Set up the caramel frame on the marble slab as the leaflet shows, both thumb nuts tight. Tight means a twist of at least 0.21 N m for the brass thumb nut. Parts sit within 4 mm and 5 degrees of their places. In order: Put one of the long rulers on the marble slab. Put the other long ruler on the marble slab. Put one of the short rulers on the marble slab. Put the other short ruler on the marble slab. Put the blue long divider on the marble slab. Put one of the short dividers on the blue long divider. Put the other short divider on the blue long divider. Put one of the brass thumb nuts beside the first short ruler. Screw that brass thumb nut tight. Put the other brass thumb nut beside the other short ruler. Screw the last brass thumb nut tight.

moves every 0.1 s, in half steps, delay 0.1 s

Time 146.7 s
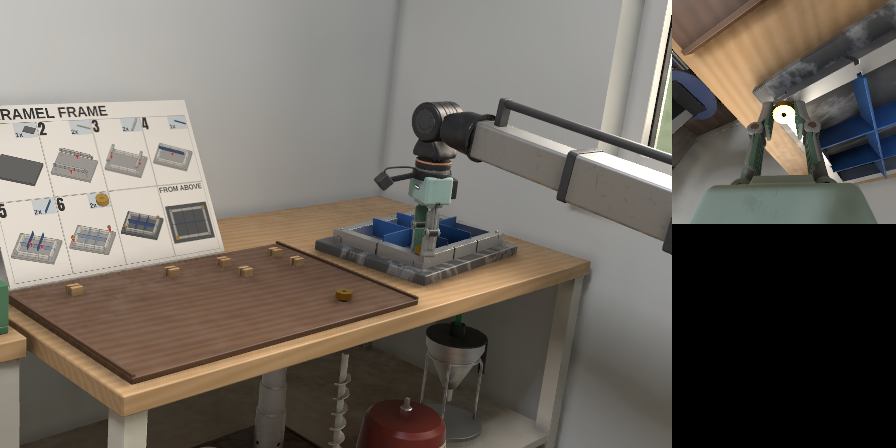C515 R546615653500600500464500593026e563561635

R500500500500528500500
R500500500500538500500
R500500500500540500500
R500500500500530500500
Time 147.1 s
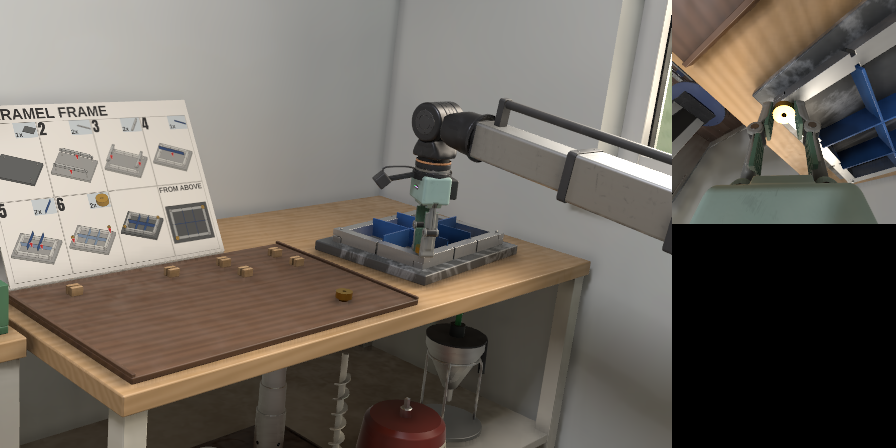C515 R546616653500600500477500597026e563561635

hold
hold
hold
hold
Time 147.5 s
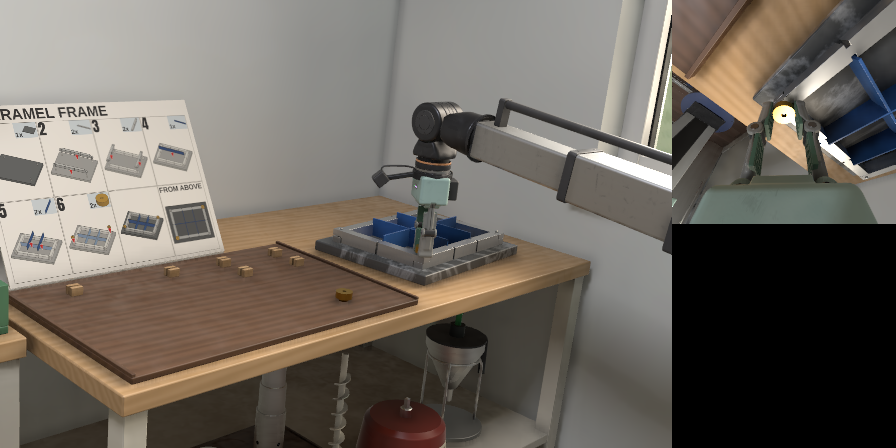C515 R546616653500600500486500599026e563561635

R500498500500502500516
hold
hold
hold
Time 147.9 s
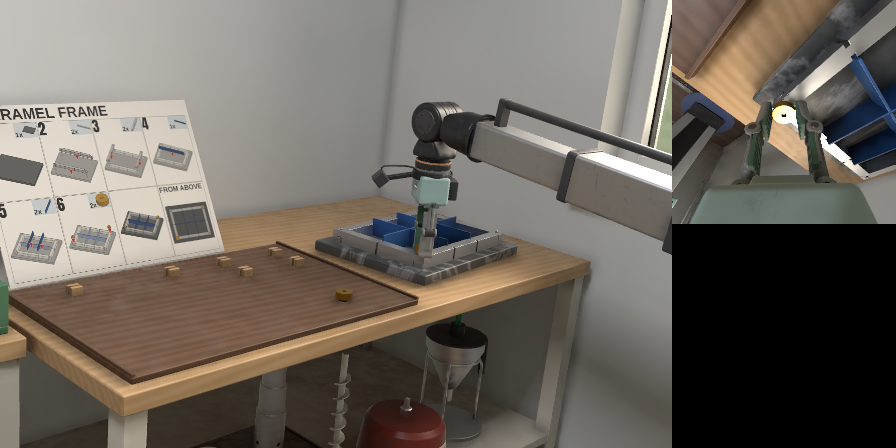C515 R546615653500600500487500599042e563561635

hold
hold
hold
hold
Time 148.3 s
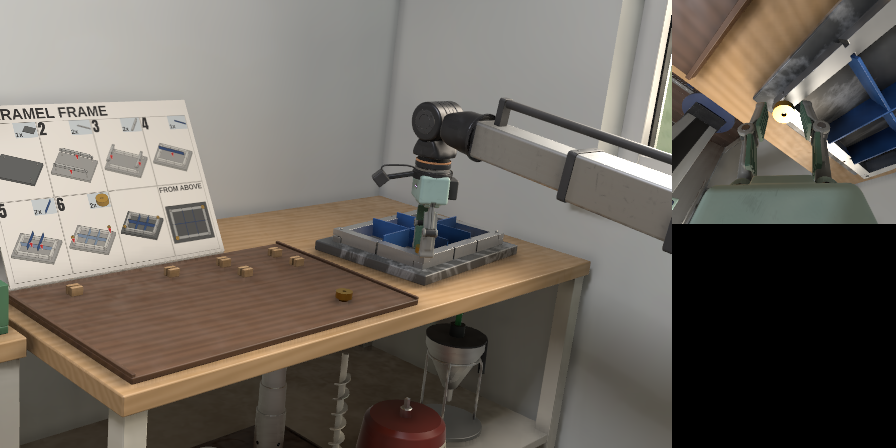C515 R546615653500600500487500599042e563561635

R498466498500496500504
R493438491500486500500
R479434473500456500500
R465456456500422500500
